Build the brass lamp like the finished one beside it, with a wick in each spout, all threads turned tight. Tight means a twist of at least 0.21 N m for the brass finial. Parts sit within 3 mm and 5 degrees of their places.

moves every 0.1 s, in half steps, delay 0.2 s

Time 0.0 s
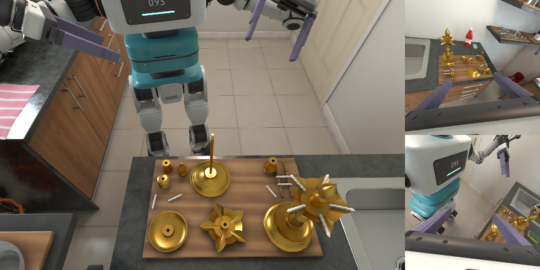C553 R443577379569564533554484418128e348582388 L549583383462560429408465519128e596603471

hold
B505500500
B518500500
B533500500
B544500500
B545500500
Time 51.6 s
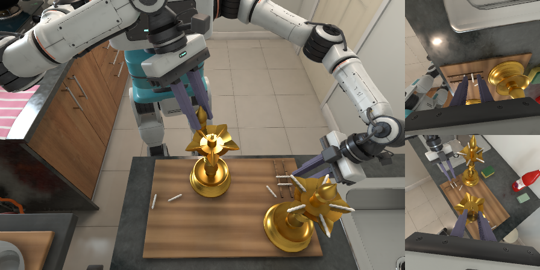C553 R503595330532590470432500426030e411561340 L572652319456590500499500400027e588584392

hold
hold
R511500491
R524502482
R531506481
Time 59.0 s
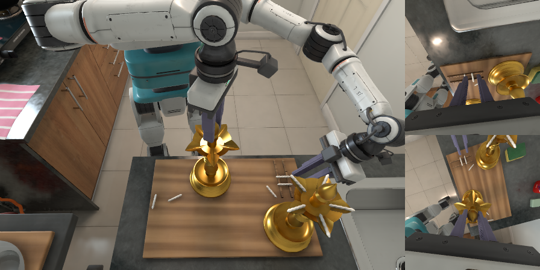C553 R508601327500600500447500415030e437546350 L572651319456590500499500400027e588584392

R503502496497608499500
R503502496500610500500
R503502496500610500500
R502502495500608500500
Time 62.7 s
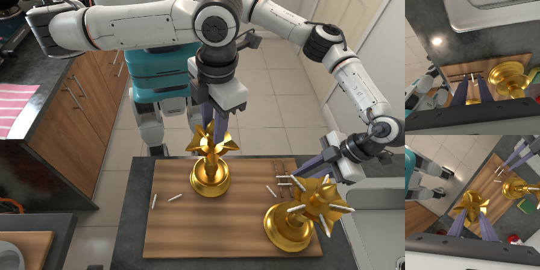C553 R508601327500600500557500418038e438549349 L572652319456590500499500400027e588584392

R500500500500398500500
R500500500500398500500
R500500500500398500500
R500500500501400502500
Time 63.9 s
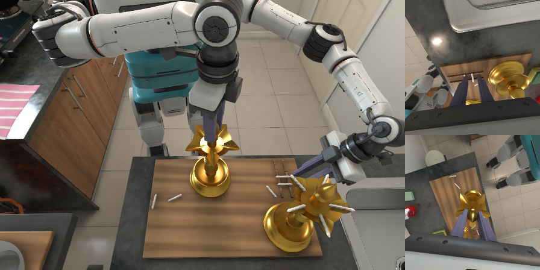C553 R508601327500600500543500590030e439553348 L572652319456590500499500400027e588584392

R500502500500602500500
R500502500500604500500
R500502500500604500500
R500502500500604500500
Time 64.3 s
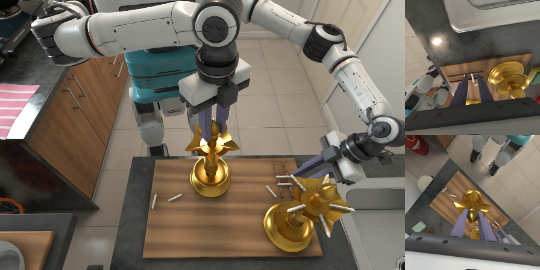C553 R508601327500600500588500548030e438552348 L572652319456590500499500400027e588584392

R500502500500604500500
R500502500500604500500e497486504
R502502499500604500500
R502502499500604500500
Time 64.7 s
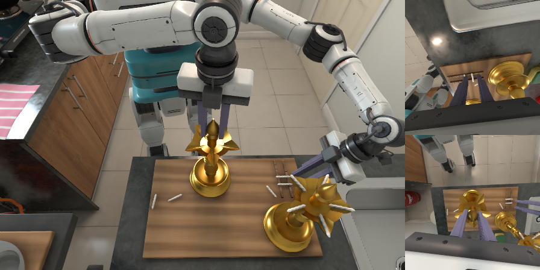C553 R508601327500600500596500471030e438551348 L572652319456590500499500400027e588584392

R503502501500604500500
R502502499500604500500
R502502499500604500500
R503502498500604500500
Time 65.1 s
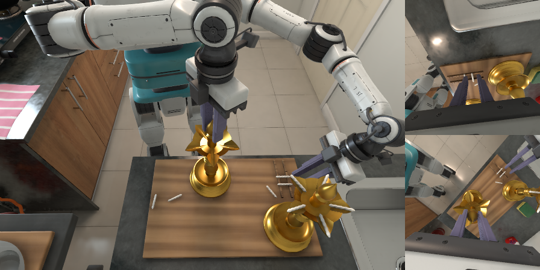C553 R508601327500600500546500411030e438549349 L572651319456590500499500400027e588584392

R503502498500604500500
R503502498499604498500
R503502498499604498500
R503502498500604500500
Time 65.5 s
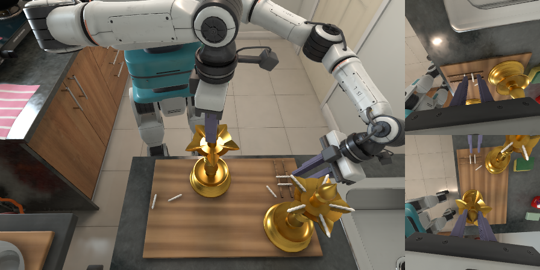C553 R508601327500600500468500405030e438547349 L572651319456590500499500400027e588584392

R503502496500604500500
R503502496498604501500
R503502496498604501500
R503502496497604499500
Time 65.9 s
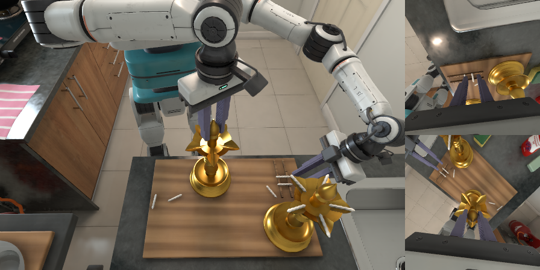C553 R508601327500600501410500456030e438545350 L572651319456590500499500400027e588584392

R503502496497604499500
R501502497500604500500
R500502496500604500500
R500502496500604500500
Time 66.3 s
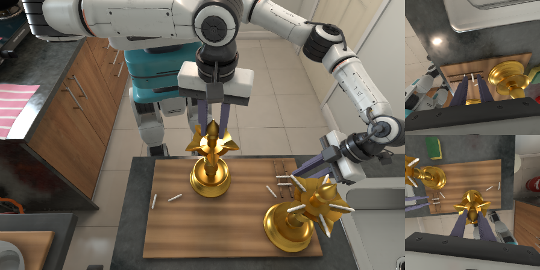C553 R508601327500600500406500533030e438543351 L572651319456590500499500400027e588584392

R500502496500604500500
R501502497498604501510e502480512
R499502498498604501508
R499502498500598500500
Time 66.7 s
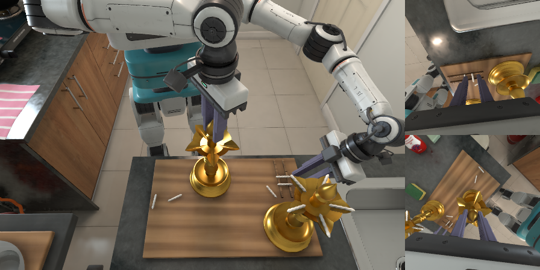C553 R508601327500600500458500591030e438541352 L572651319456590500499500400027e588584392

R499502498500560500500
R499502498500520500500
hold
hold
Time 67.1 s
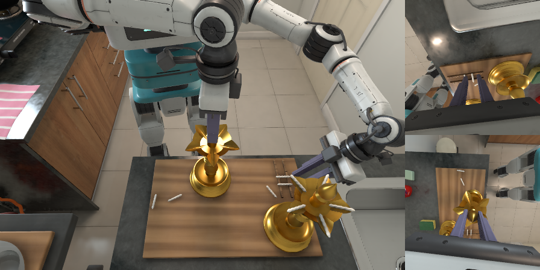C553 R508601327500600500513500599032e438537354 L572652319456590500499500400027e588584392

hold
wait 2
R500500500500456500500
R500500500500412500500
R500500500500398500500
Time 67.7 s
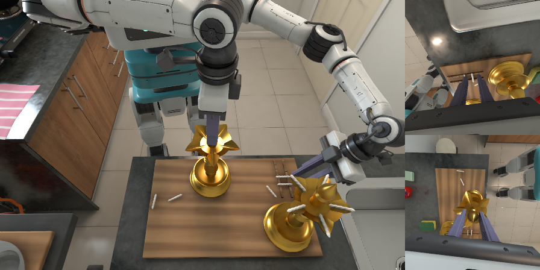C553 R508601327500600500514500599038e438537354 L572652319456590500499500400027e588584392

R500500500498398501500
R500500500500396500500
R500500500500396500500
R500500500500398500500
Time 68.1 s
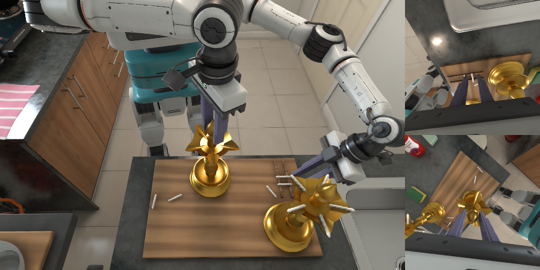C553 R508601326500600500445500583038e438540353 L572652319456590500499500400027e588584392

R500500500500396500500
R500500500500396500500
R500500500500398500500
R500500500500398500500
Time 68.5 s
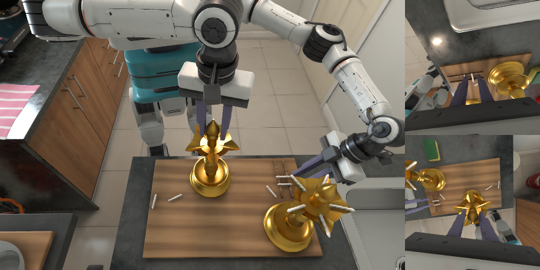C553 R508601327500600500402500518038e438543351 L572652319456590500499500400027e588584392

R500500500500396500500
R500500500500396500500
R500500500500396500500
R500500500500396500500
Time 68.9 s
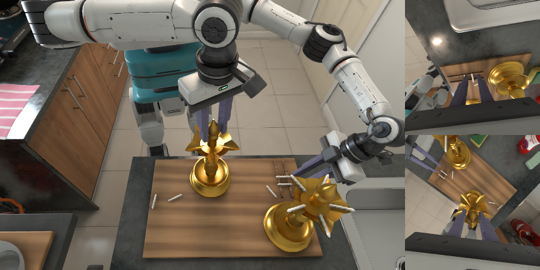C553 R508601327500600500418500443038e437545350 L572652319456590500499500400027e588584392

R500500500500398500500
R500500500500398500500
R500500500500396500500
R500500500500396500500
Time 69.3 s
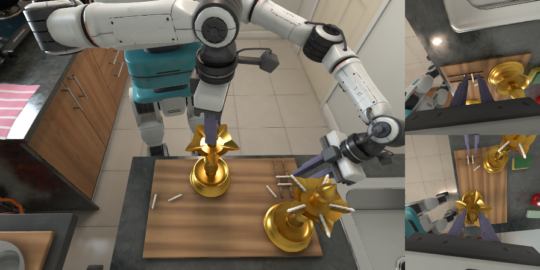C553 R508601327500600500483500401038e438548349 L572652319456590500499500400027e588584392

R500500500500396500500
R499502498500398500500
R500502500501398502500
R500500500500396500500
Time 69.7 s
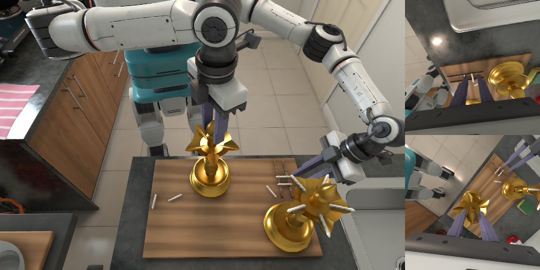C553 R508601327500600500559500419038e437550348 L572652319456590500499500400027e588584392

R500500500500396500500
R500500500500396500500
R502500499500396500500
R500500500498398501500
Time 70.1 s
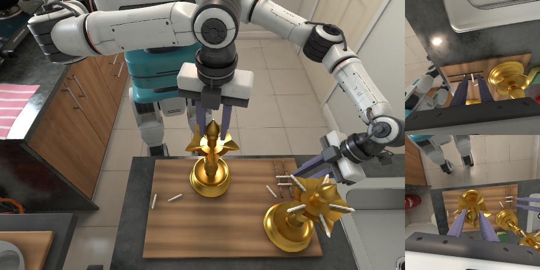C553 R508601327500600500599500485038e438551348 L572652319456590500499500400027e588584392

R501500502498398501486
R500500500500396500500
R500500500500404500500
R500500500500444500500
